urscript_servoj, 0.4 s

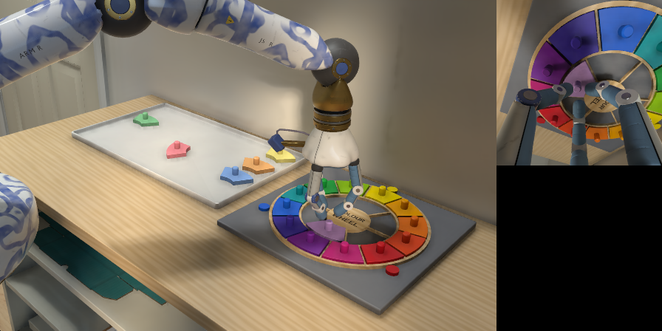R joints 34 59 -6 54 3 65 -40, 556 -388 66, 1 -6 -100, 100 3 0, 19, tips 0 -18 146, 15 9 146, -15 9 146. Torso joints 526. Base. Camera -145 -821 543, 67 59 -44, 67 -74 3
servoj([0.6007, 1.0316, -0.1028, 0.9405, 0.0520, 1.1332, -0.7037])
rq_move(221)
set_thumb([0.000, -0.018, 0.146])
set_index([0.015, 0.009, 0.146])
set_middle([-0.015, 0.009, 0.146])
set_torso([0.526])
set_base([0.000, 0.000, 0.0000])

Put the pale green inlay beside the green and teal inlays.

servoj([0.4579, 0.8775, -0.1010, 1.1890, 0.0518, 1.0456, -0.5685])
rq_move(215)
set_thumb([0.000, -0.019, 0.147])
set_index([0.017, 0.010, 0.146])
set_middle([-0.017, 0.009, 0.147])
